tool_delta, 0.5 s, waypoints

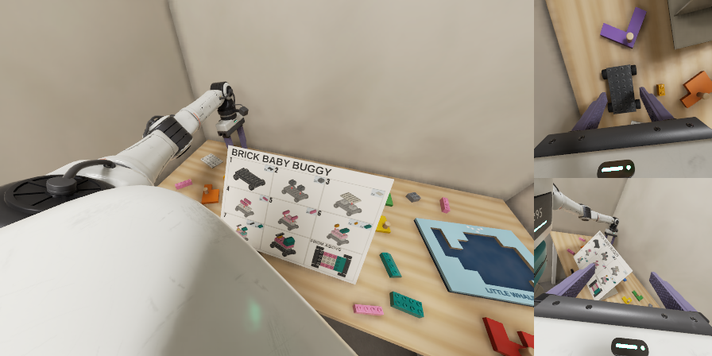R 292 132 13, -35 32 88, 82 -34 45, 128. L -120 473 647, 16 98 -7, -40 0 -92, 77. Base. Head 46 44. Camera 548, 0 70 72, 100 0 0

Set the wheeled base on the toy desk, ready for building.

L499496545500500500500 E499500
